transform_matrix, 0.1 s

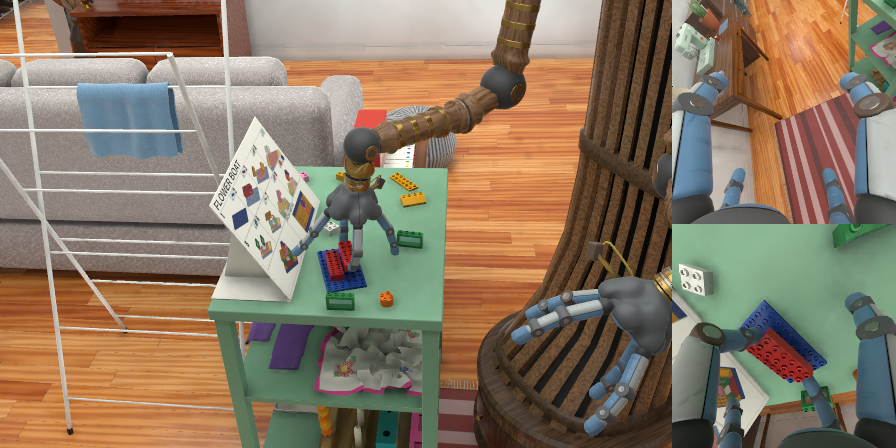R 615 -209 814, 17 -4 -99, 28 96 1, 91, tips 0 -55 179, 116 0 177, 0 55 178, -124 0 174. L 590 492 1041, 71 -27 -65, -29 -95 8, 195, tips 0 110 179, 110 0 179, 0 -110 179, -110 0 179. Base. Camera 1195 1073 1869, -33 -75 -57, -90 44 -7
right matrix: -0.946 0.280 0.166 0.615 0.276 0.960 -0.043 -0.209 -0.171 0.005 -0.985 0.814; gripper: 0.091; thumb: 0.000 -0.055 0.179; index: 0.116 0.000 0.177; middle: 0.000 0.055 0.178; ring: -0.124 0.000 0.174
left matrix: 0.643 -0.288 0.710 0.590 -0.134 -0.955 -0.266 0.492 0.754 0.076 -0.652 1.041; gripper: 0.195; thumb: 0.000 0.110 0.179; index: 0.110 0.000 0.179; middle: 0.000 -0.110 0.179; ring: -0.110 0.000 0.179
base: 0.000 0.000 0.000

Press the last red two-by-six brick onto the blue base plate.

right matrix: -0.945 0.280 0.167 0.616 0.277 0.960 -0.043 -0.209 -0.172 0.006 -0.985 0.804; gripper: 0.076; thumb: 0.000 -0.047 0.176; middle: 0.000 0.043 0.175; ring: -0.129 0.000 0.171
left matrix: 0.643 -0.288 0.710 0.590 -0.133 -0.955 -0.267 0.492 0.754 0.077 -0.652 1.041
